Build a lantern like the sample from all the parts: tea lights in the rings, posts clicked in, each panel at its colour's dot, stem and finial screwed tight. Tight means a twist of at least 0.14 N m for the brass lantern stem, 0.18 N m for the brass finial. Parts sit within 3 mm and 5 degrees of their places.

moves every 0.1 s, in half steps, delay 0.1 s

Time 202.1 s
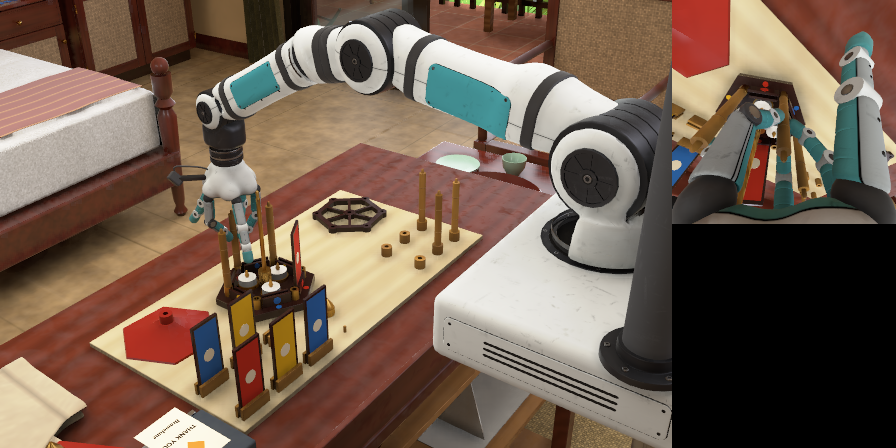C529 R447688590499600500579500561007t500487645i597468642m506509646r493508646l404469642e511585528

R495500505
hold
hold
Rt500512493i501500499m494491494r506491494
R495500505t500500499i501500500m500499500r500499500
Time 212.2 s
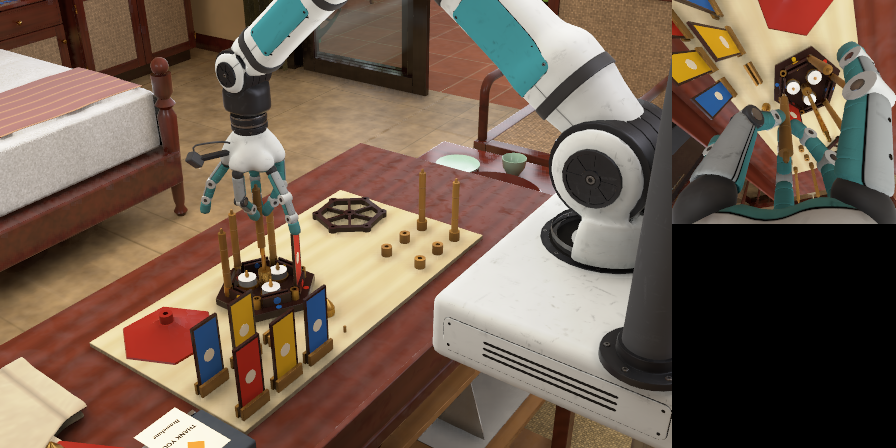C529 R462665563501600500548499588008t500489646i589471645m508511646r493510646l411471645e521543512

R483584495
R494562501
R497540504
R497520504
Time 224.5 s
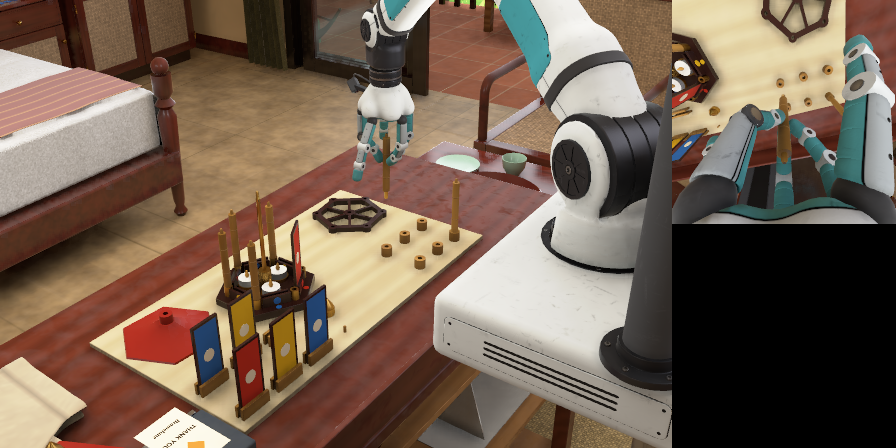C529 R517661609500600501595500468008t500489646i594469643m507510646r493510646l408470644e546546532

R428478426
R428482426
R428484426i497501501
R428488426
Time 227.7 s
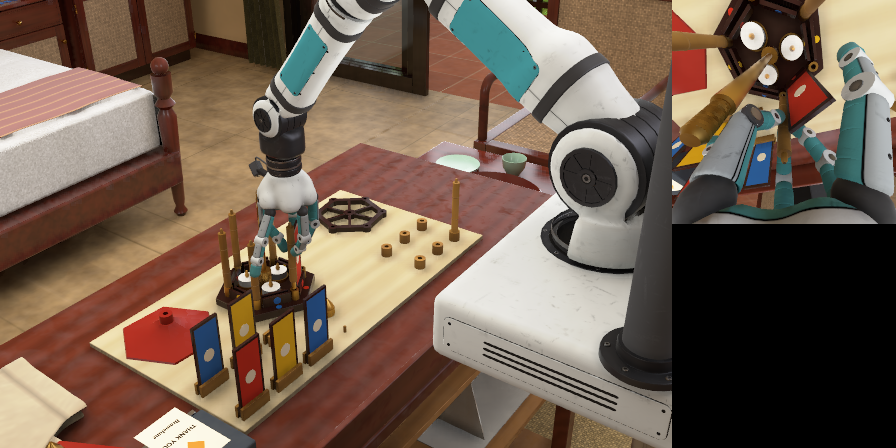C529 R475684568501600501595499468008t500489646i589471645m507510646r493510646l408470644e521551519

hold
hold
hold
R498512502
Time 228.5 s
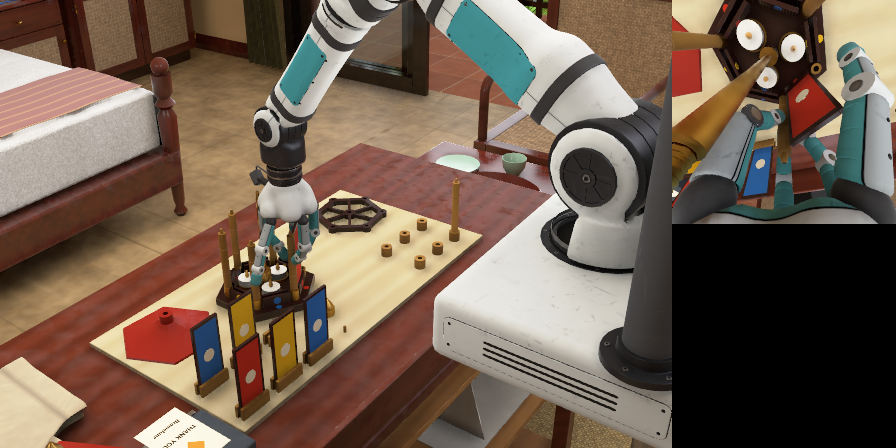C529 R475688568501600501595499468007t500489646i589471645m507509646r493510646l408470644e520553520

R500520502
R500522502498502498500
R500518502
R500514500
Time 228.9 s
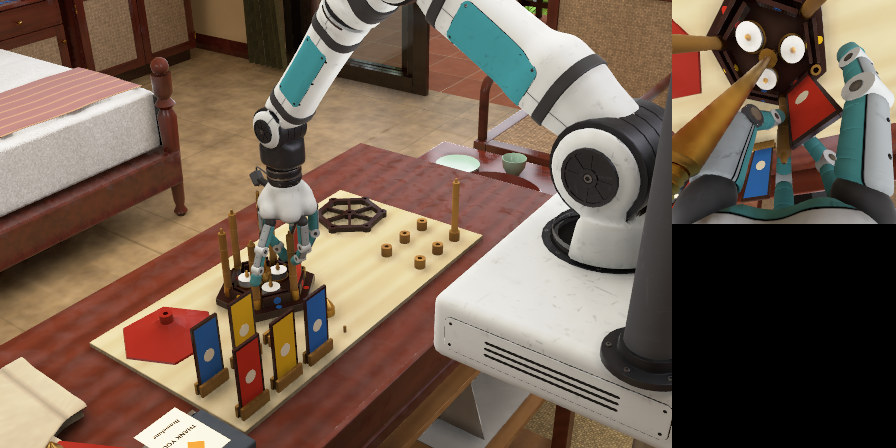C529 R475688568501600501595499468007t500489646i589471645m507509646r493510645l408470644e520554521

R500510500
R500504502
R498500502
R498498502
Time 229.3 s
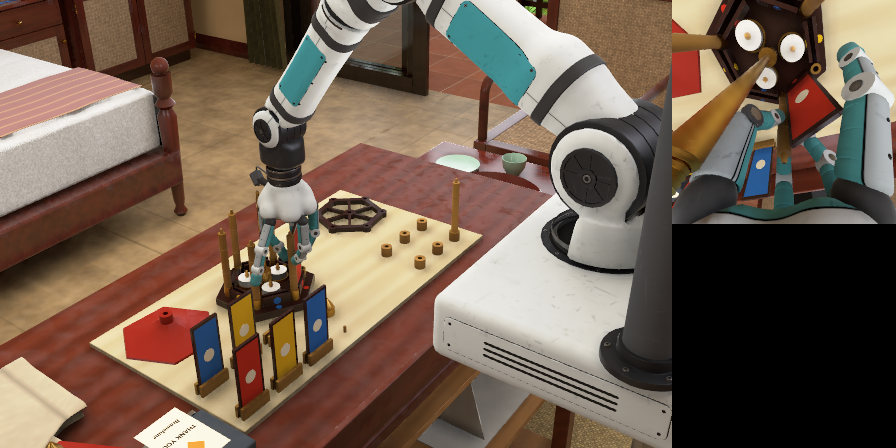C529 R475688568501600500595499468007t500488646i589471645m507509646r493510645l408470644e520554521

hold
hold
hold
hold
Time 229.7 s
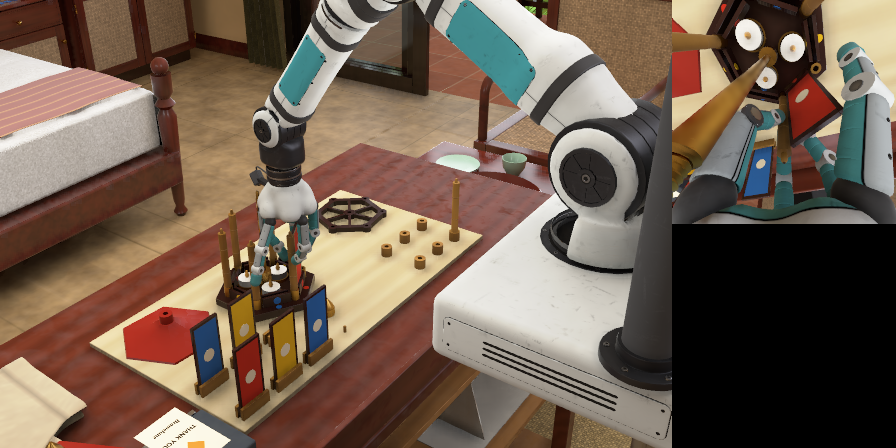C529 R475688568501600500595499468007t500488646i589471645m507509646r493510646l408470644e520553521

R497500504t500515491m492489492r508489492
Rt500503499m498498499r501498499
Rt500499500m500501500r500501500
hold
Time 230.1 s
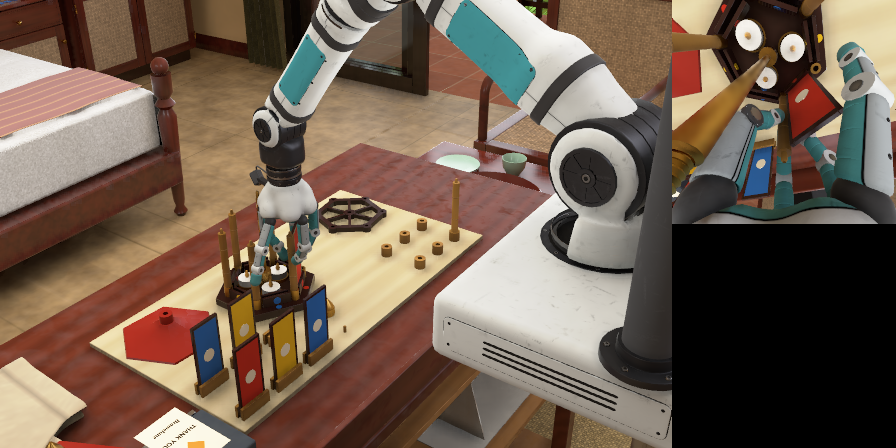C529 R475688568501600500595499468010t500487647i589471645m507510647r492511646l408470644e520553521

Rt500500499m500500499r500500499
Rt500499499m501500499r500500499
Rt500497499m502502499r498502499
Rt500496499m502503499r498503499
Rt500498500m501502500r498502500
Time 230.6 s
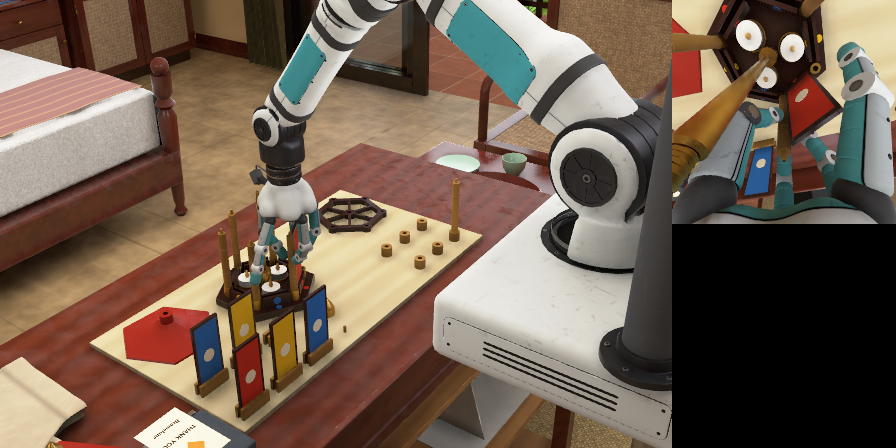C529 R475687568501600500595499468013t500485646i589471645m508512646r491512646l408470644e520553520

Rt500499501i510497495m502502501l491497495
Rt500499501i513496492l488496492
Ri513496492r500500501l489497493
R498500502i513496491l489497491
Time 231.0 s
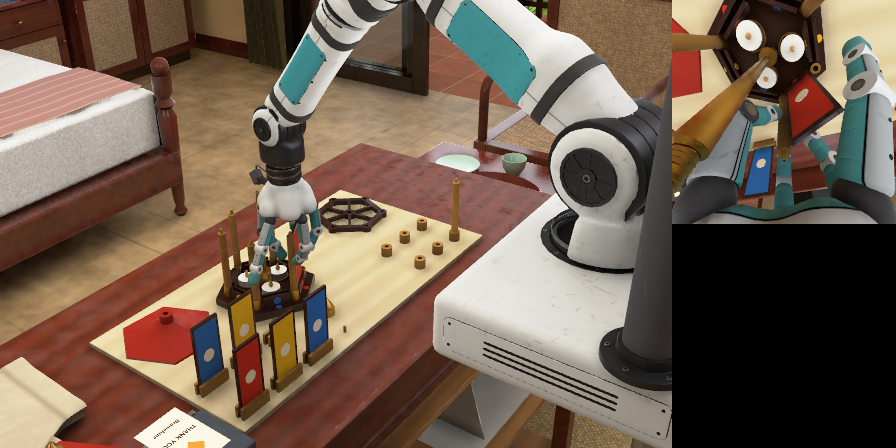C529 R475687568501600500595499468019t500483646i596469641m510514646r489514646l400467640e520553520

R498488502r500500501l489497491
R497474504t500497500i508497494m502503500r498502500
R499462504i505498496l494498494
R503450505m501502500l497499497
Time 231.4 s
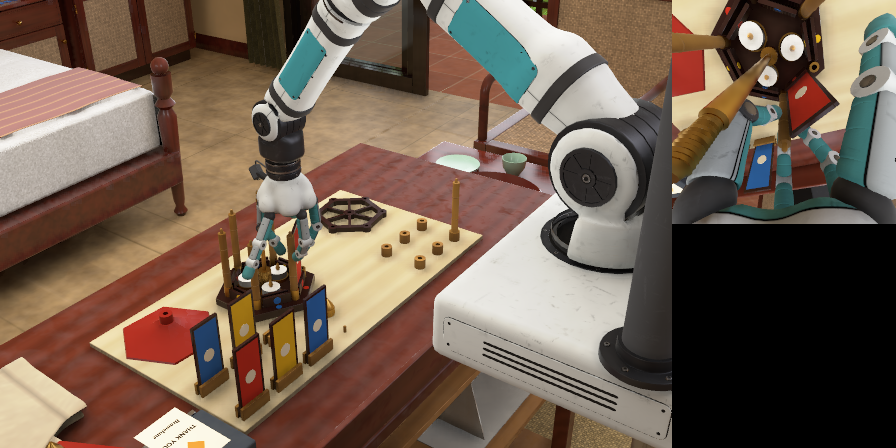C529 R475684568501600500595499468021t500481646i609465632m511515647r489515647l390464632e521551520

R508432512500498500500l498499498
R526428523i501500499l496499496
R554442540498496500500l497499497
R575462559498494500500
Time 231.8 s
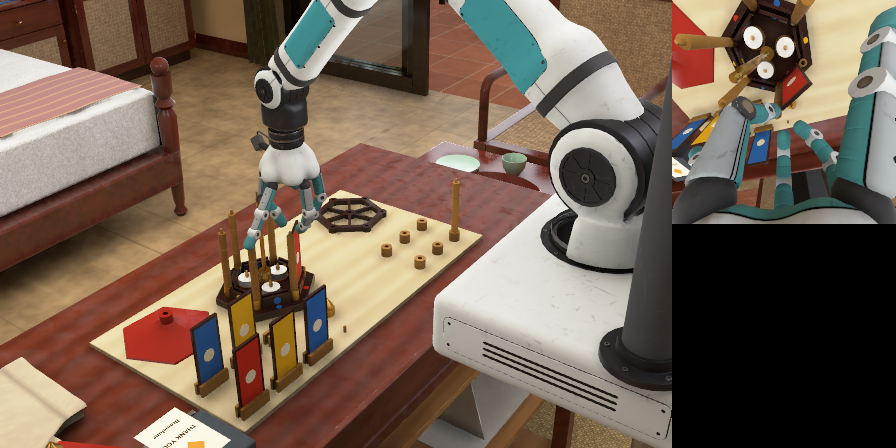C529 R478670570501600501595499468025t500479646i611464631m512517647r488516646l389464631e527542516

R586478565500492500500i502499498
R588490565500492500500
R587494567500494498500
R587500567500494498500i501500499
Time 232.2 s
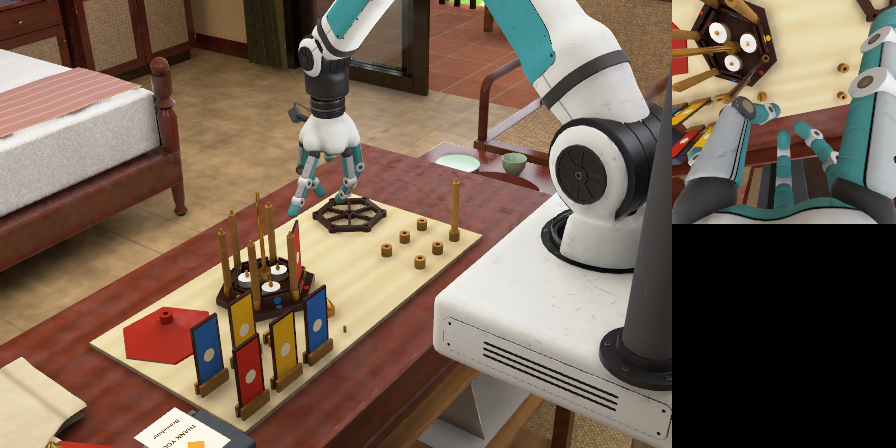C529 R499663584500600500597500474025t500479646i612463630m512517647r487517646l388464630e539538522

R590504565500492500500
R590506565500494500500
R587508567500494500500
R587512567500494498500i502499498
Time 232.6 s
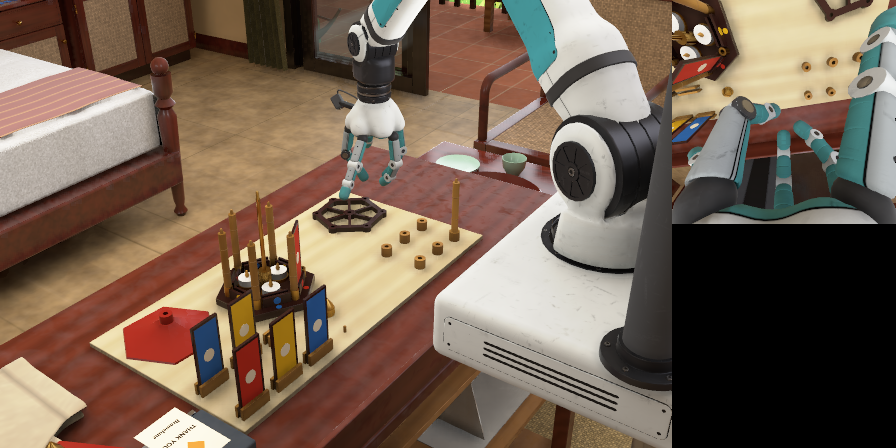C529 R517663597500600500598500478025t500479646i611464631m512517647r487517646l388464630e546540527

R587516567500494498500
R588518565500492500500
R588522565500492500500i501500499
R582526562502494500500
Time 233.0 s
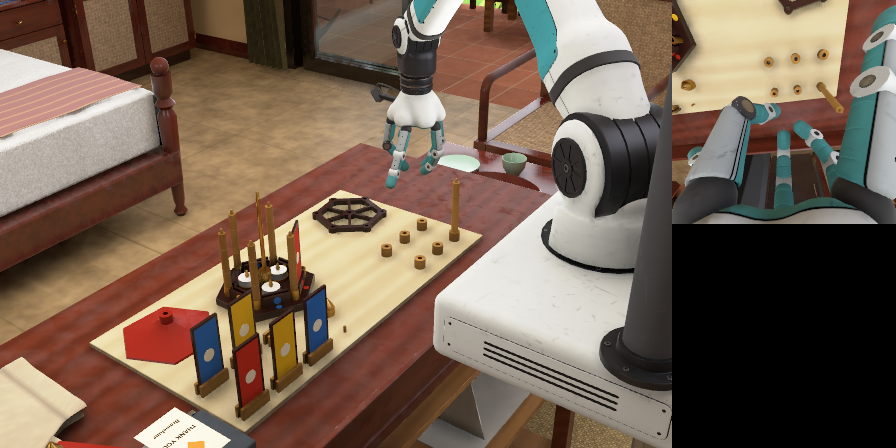C529 R537666611500600500599500484025t500479646i613463629m512517647r487517646l388464630e555545534

R573532556502496498500
R559532543500496498500
R535530529
R516524515
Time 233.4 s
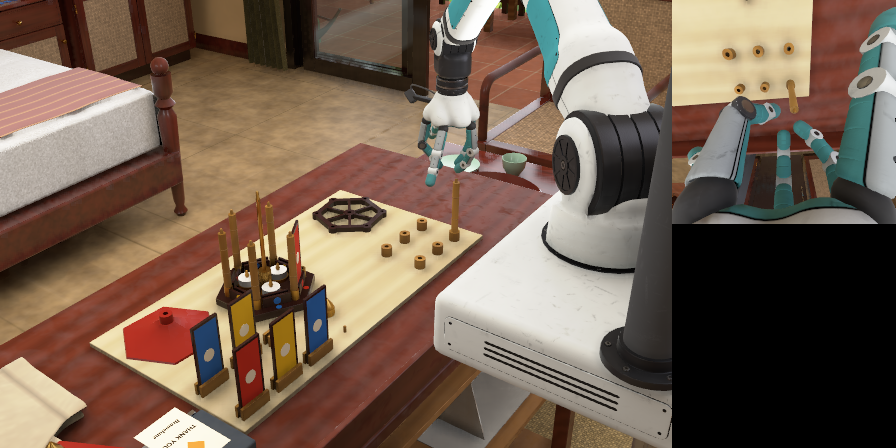C529 R553671622500600500599500488025t500479646i611464631m512517647r487517646l388464630e562554542

R503514507
hold
hold
R498502502500498500500
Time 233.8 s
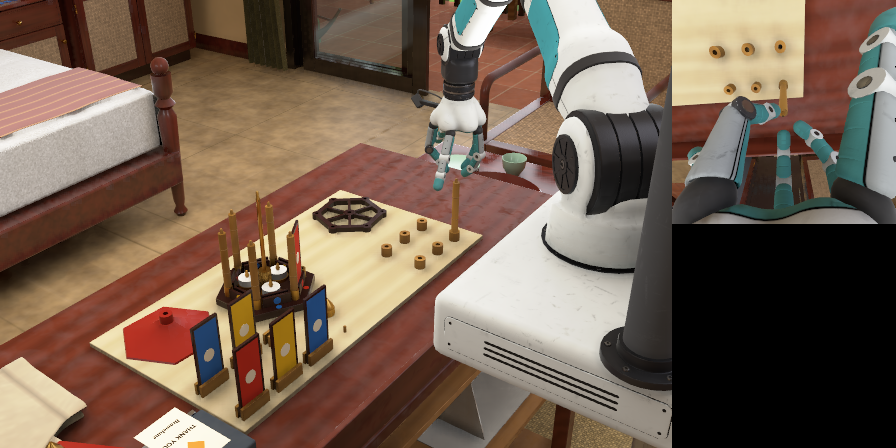C529 R556674624500600500599500488025t500479646i611464631m512517647r487517646l388464630e563556543

hold
R498504502500500500500
hold
hold
R498514502
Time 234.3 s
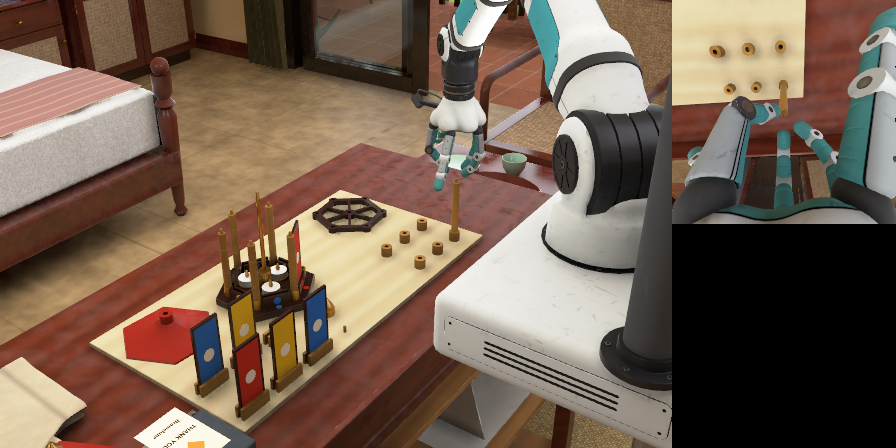C529 R556674624500600500599500489025t500479646i611464631m512517647r487517646l388464630e563556543

R500528500
R500544500
R498552502
R498556502
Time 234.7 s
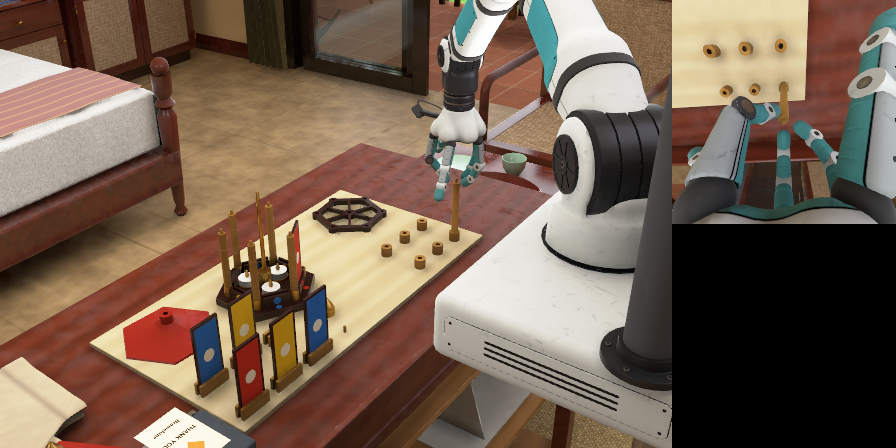C529 R556682623500600500599500489025t500479646i611464631m512517647r487517646l388464630e563561546

R497554504
R497544504
R498530502
R500516502
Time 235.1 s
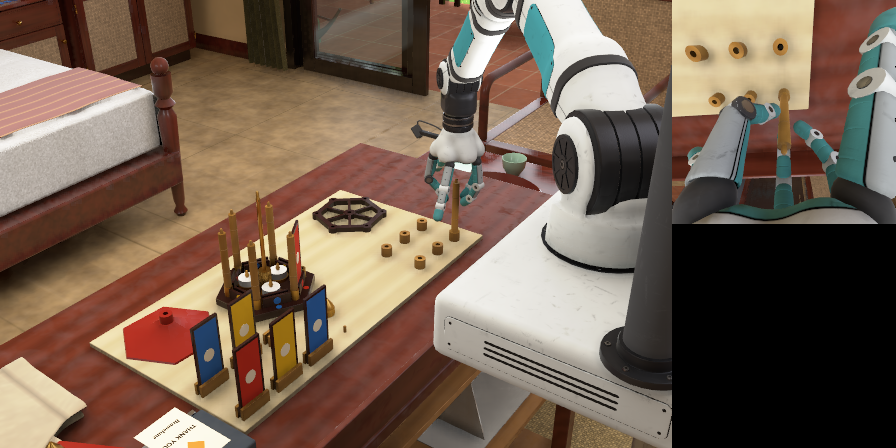C529 R556691623500600500599500489025t500479646i611464631m512517647r487517646l388464630e563565548

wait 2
Rt500501500m499499500r501499500
Rt500504500m497496500r503497500
hold
Rt500505500m497496500r503496500
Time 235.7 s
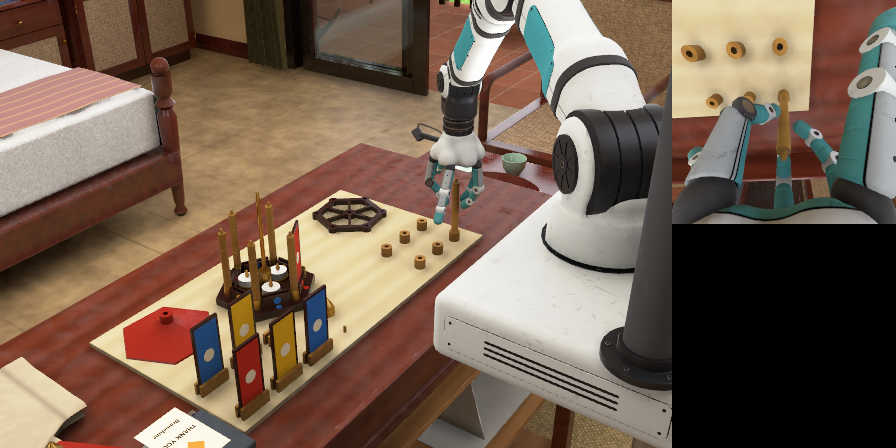C529 R556692623500600500599500489021t500481646i611464631m511515647r489515647l388464630e563566548

Rt500505500m497496500r503496500
Rm497496500r503496500
Rt500505500m497495500r503496500
Rt500499500m499499500r503496500
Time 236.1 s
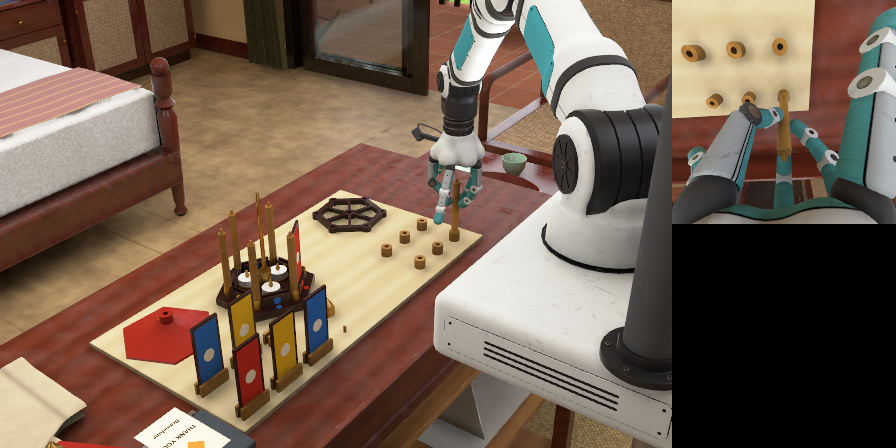C529 R556692623500600500599500489012t500486647i611464631m508511647r492512647l389464630e563566548

Rt500509495i500500499m495493495r505493495l500500499
Rt500518488i498501502m490486489r509487490l503501502
R497504504t500526482i495502504m486482484r513483484l505502505
Rt500524483i494502505l505502504
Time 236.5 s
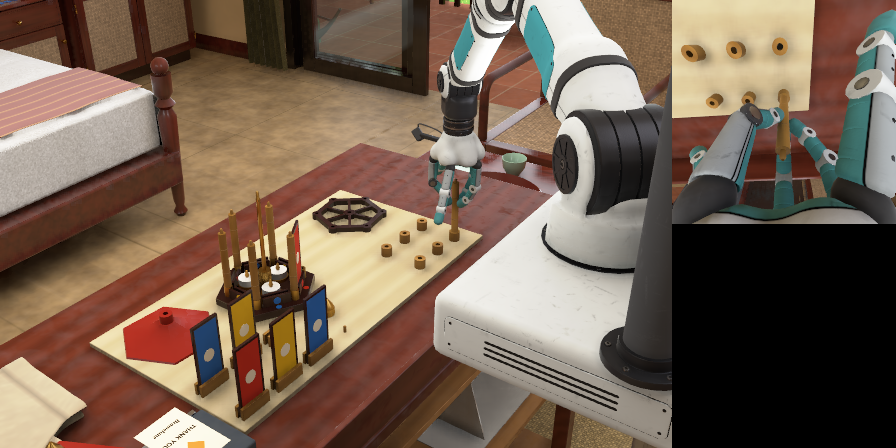C529 R556692623500600500599500489008t500487646i609465633m507509647r493509646l391465633e563566548

Rt500524483i494502505m487482485l505501503
Ri494502505r512483486l504501503
Rl506502504
R498502502l506502504
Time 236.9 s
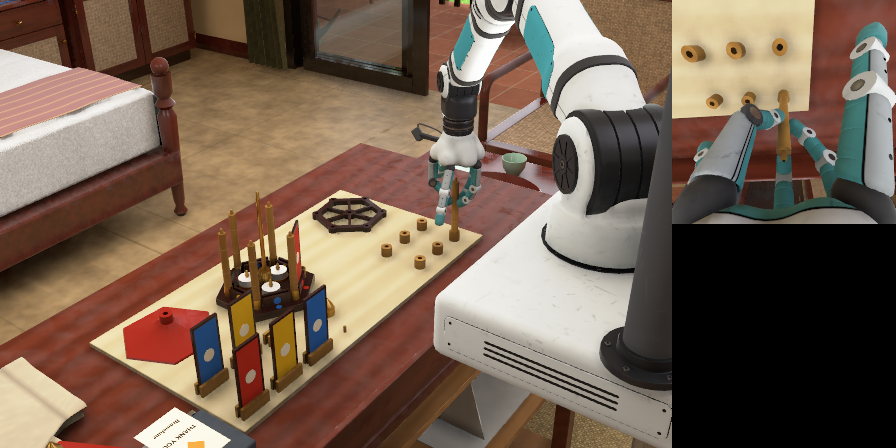C529 R556692623500600500599500489007t500488646i602467639m507509646r493509646l398467638e563566548

R498492502
R498480502l504501502
R496468501l504501502
R490460500
